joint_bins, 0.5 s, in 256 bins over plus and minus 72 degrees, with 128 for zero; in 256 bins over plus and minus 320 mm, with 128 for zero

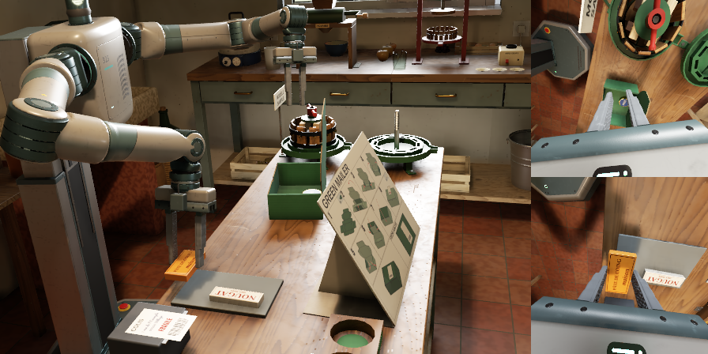R joints 96 73 -120 128 -110 83 -21, 412 -458 76, -4 -25 -97, 98 -18 0, 54. L joints 81 45 -70 100 95 -92 -15, 615 209 247, 0 -26 -97, 94 32 -9, 30. Torso joints 738. Base. Camera 784 -1560 747, -15 91 -39, 99 13 -7

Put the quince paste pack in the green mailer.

130 121 131 130 132 131 132 102 128 128 128 128 128 128 128 60 128 128 128 128
